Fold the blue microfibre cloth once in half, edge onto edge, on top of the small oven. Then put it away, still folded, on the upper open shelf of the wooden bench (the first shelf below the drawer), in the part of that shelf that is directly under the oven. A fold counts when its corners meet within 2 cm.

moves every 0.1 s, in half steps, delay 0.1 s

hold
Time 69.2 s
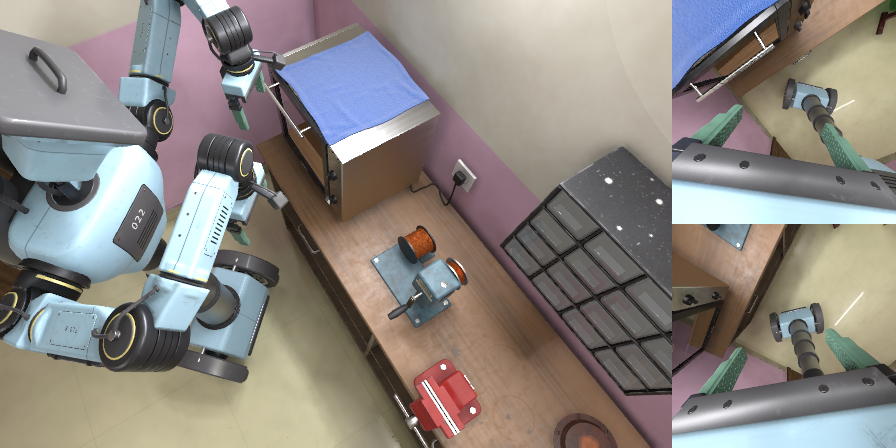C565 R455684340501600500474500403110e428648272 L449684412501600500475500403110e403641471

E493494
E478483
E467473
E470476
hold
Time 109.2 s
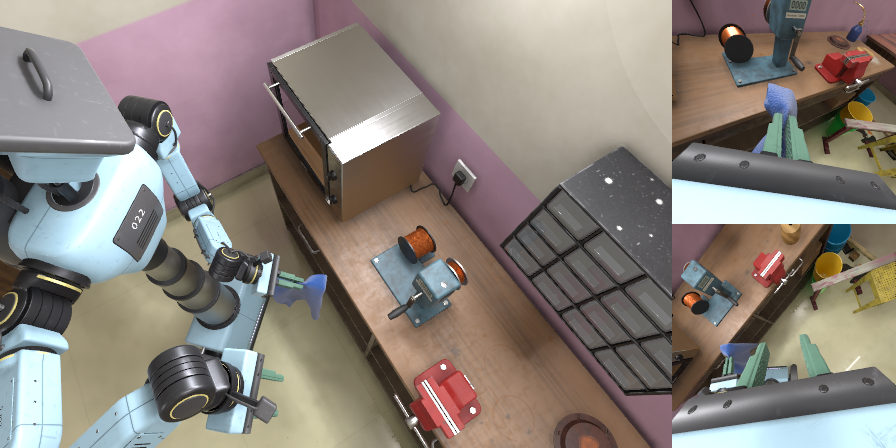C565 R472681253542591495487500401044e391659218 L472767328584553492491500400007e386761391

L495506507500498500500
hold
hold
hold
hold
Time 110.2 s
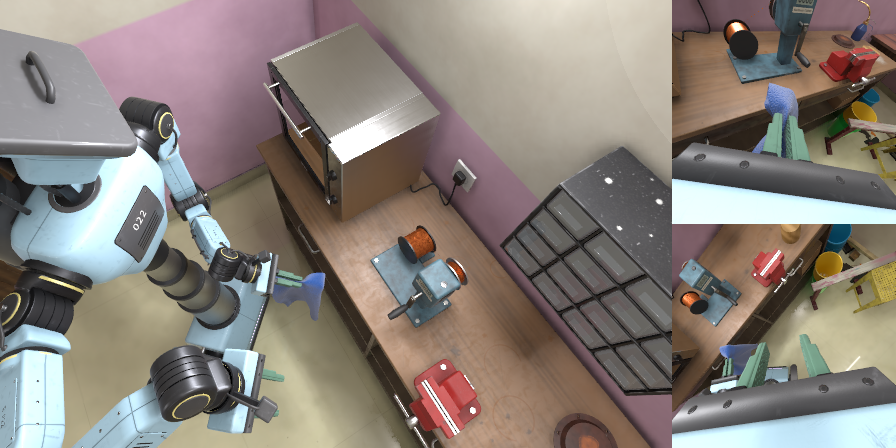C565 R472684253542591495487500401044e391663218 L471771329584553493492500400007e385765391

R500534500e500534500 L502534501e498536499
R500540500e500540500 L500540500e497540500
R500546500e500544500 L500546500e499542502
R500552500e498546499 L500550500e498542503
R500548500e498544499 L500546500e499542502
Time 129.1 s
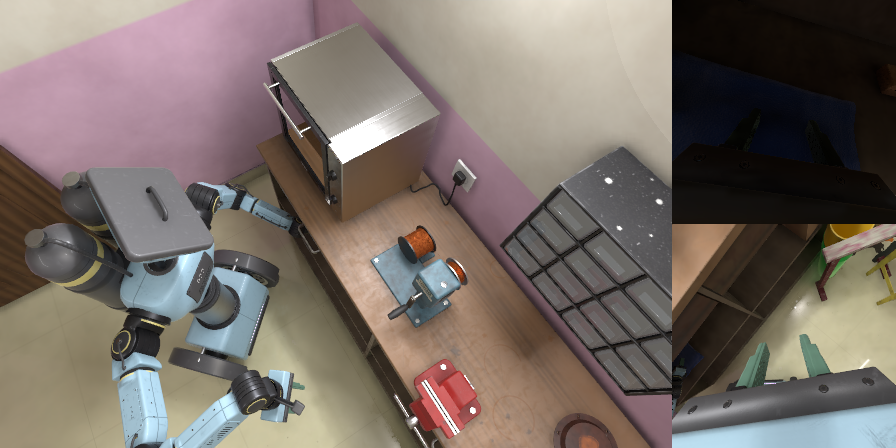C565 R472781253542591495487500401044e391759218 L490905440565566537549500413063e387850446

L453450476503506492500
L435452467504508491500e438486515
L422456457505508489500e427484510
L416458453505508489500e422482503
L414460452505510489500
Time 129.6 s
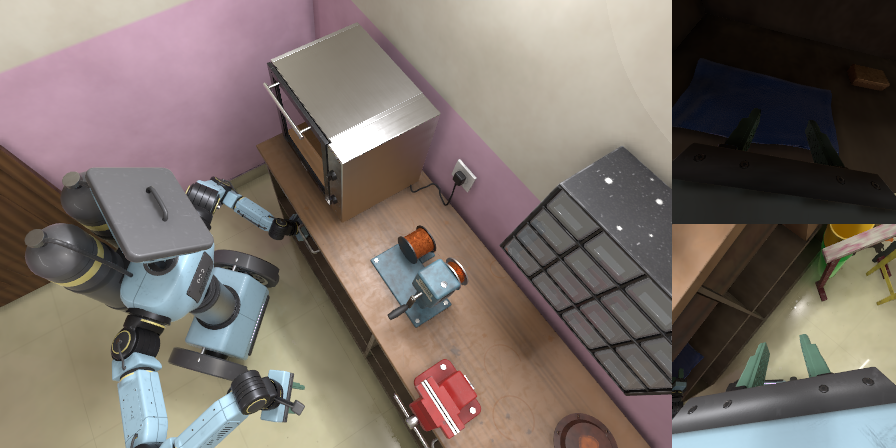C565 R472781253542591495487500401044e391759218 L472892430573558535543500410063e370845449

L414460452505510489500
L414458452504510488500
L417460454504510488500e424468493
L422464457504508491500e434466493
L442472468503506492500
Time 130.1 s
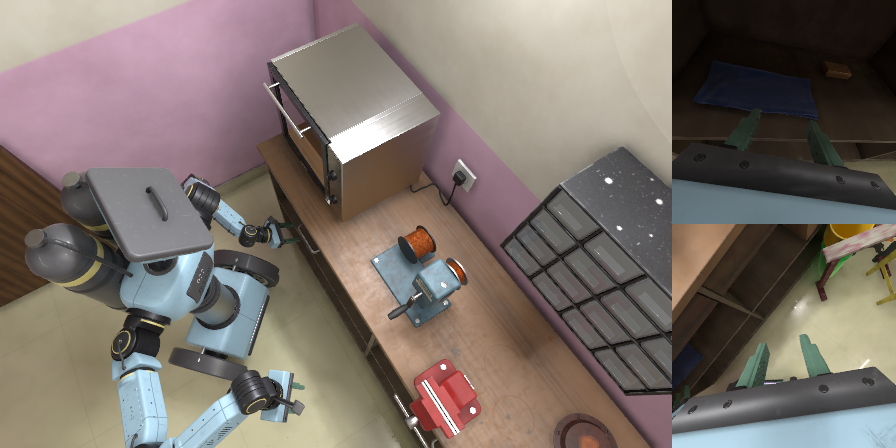C565 R472781253542591495487500401044e391759218 L449881417582550529534500406063e349837448

L463482479502504494500
L484492488
L495498497
hold
hold
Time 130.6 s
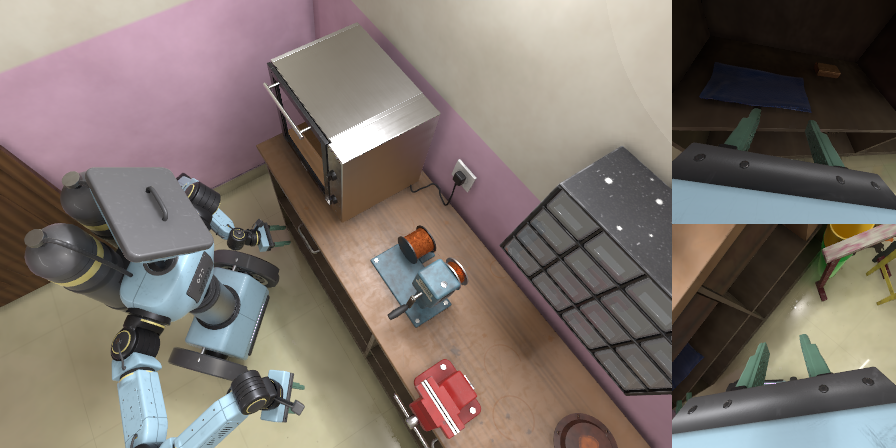C565 R472781253542591495487500401044e391759218 L444879414583548528532500405063e344835447

hold
hold
hold
hold
hold
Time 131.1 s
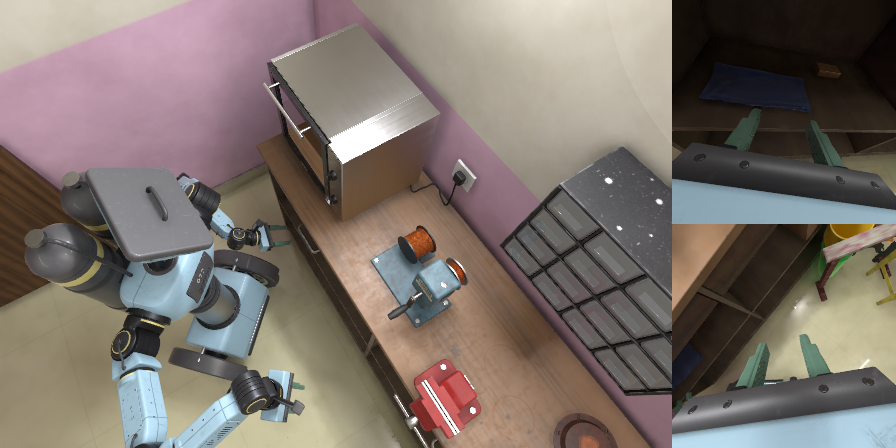C565 R472781253542591495487500401044e391759218 L444879414583547528532500405063e344835447

hold
hold
hold
hold
hold
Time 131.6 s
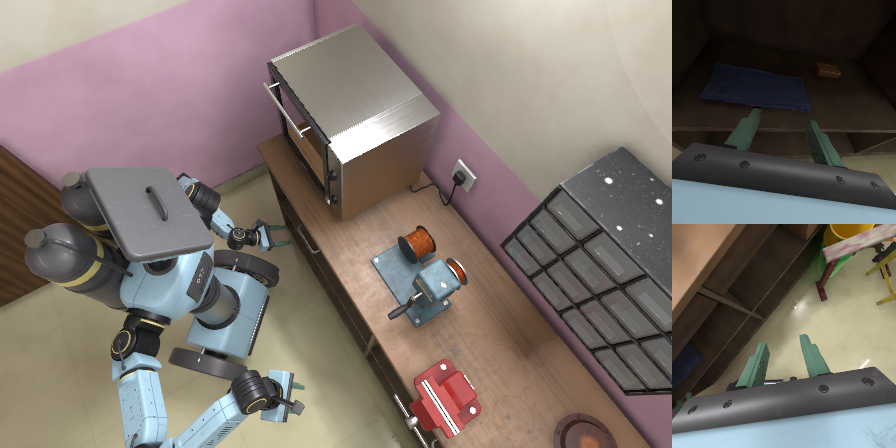C565 R472781253542591495487500401044e391759218 L444879414583547528532500405063e344835447

done
